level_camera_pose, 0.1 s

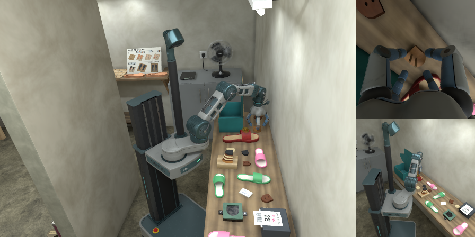R 444 1023 1597, 2 100 7, -19 7 -98, 67, tips 0 -43 158, 43 0 158, 0 43 157, -43 0 157. Base. Camera 1073, -5 50 87, 99 11 0
R611756649502600507481507402067t500500500i500500500m500500500r500500500 B500500500

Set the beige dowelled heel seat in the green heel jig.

R611756649500600501481501402067
